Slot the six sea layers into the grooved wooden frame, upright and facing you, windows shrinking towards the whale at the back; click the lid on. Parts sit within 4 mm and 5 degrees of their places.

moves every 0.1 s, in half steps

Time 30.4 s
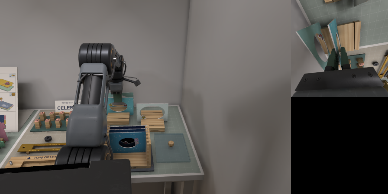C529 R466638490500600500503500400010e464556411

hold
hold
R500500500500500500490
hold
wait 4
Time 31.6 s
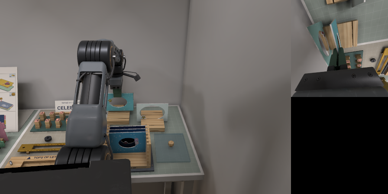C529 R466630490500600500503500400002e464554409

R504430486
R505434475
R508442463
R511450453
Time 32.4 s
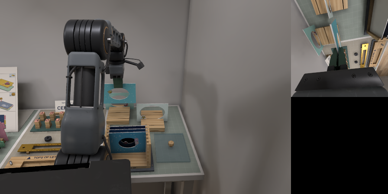C529 R470609470500600501504501400002e465536387

R521486404
R524494391498498499500
R528498380
R530498374
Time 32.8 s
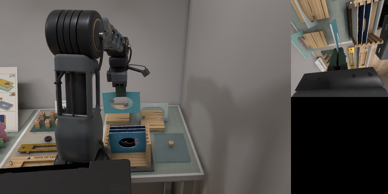C529 R476607446500600501505501400002e465528367

R528500373497498501500
R528500373
R525500390
R519500416
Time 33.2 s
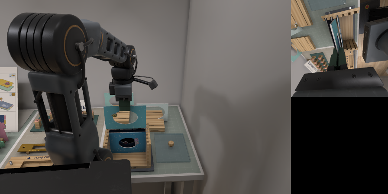C529 R482607417500600500505500400002e461526343

R510502450
R505502480
hold
hold
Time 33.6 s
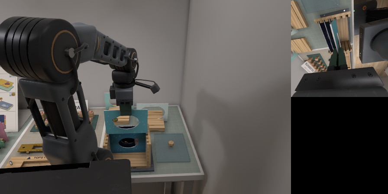C529 R483607413500600500505500400002e459527337

hold
R501504503501500498500
R501512503
R502522501
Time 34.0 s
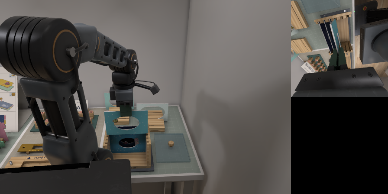C529 R483608413501600500505500400002e459527338

R502530501
R500546500
R500562500
R502574501
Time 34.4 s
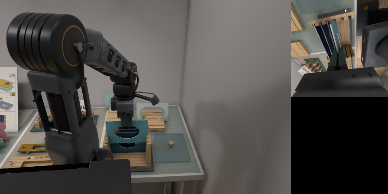C529 R483620413501600500505500400002e461526343

R502578501
R500568500
R500552500
R500532500
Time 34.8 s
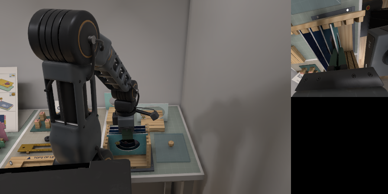C529 R483634413501600500505500400002e464526353

R500516500
hold
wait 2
R500500500500500500510
R500500500500500500509
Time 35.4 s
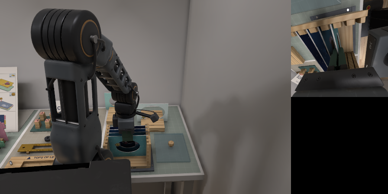C529 R483635413501600500505500400002e464526355

hold
hold
R500486500
R500458500
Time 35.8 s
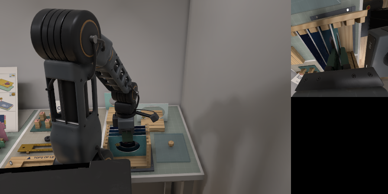C529 R483634413501600500505500400011e464526354

R499440502
R498436508
R497446526
R496460551
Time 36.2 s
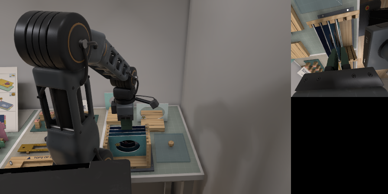C529 R483621416501600500505500400011e462526347

R493476579
R488486604
R486492619
R486498624500502500500
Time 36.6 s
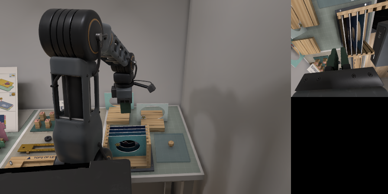C529 R481617437501600499505499400011e465527363

R487500626
R487500626502502501500
R485500625
R485502625
